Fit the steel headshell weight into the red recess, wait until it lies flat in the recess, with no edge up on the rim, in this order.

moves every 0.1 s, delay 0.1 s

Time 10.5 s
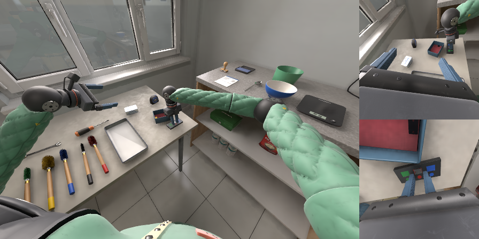C543 R490643395514598484575500566022e596578350 L413574372544542580568542440110e326621246

R501495499
R501489499
R501480498501500500511
R502472495504500499500
R503469492507500498526
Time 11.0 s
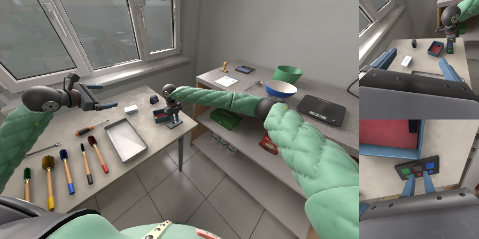C543 R490638395514598485575499566022e597574350 L413574372544542579568542440110e326621246

R503471490509500497500
R503475489510500497509
R503480491509500497500
R503485493506500498503
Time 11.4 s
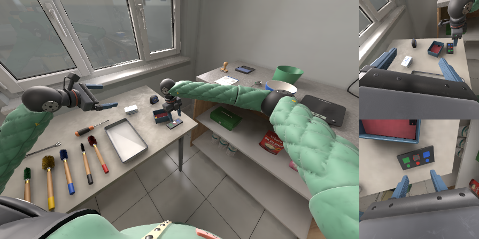C543 R491627391518598499575487565057e601567351 L413574372544542580568542440110e326621246

R502489495504500499500
R501494497
R501497498
hold
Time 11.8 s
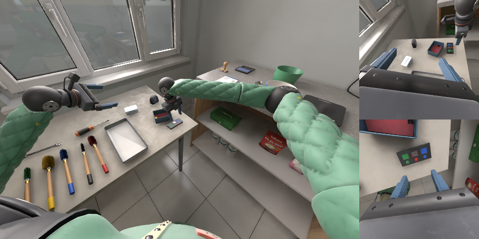C543 R491624390519598504575483564060e602565351 L413574372544542579568542440110e326621246

hold
hold
hold
hold
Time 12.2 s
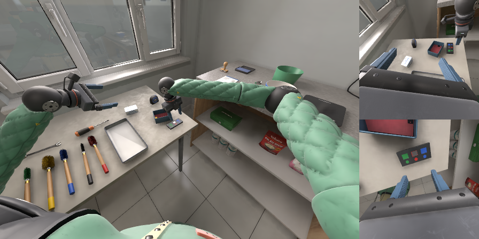C543 R491623390519598504575483564060e602565351 L413574372544542579568542440110e326621246

hold
hold
hold
hold
